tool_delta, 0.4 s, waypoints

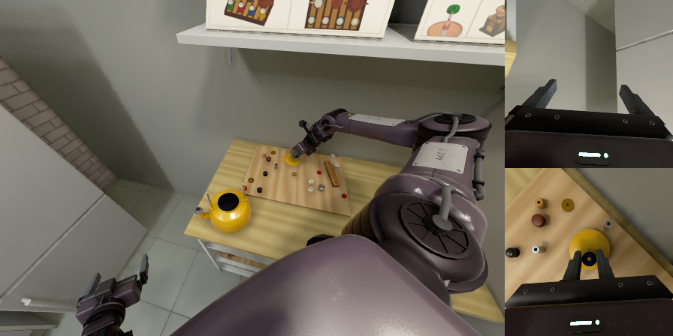R 219 580 614, -26 90 35, 81 0 58, 25. L -383 563 110, -43 47 77, -89 -9 -44, 110. Base. Head -35 48. Camera 649, 0 74 67, 100 0 0

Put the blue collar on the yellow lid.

R513501512500500500495 L500500501 B500500500 E501500
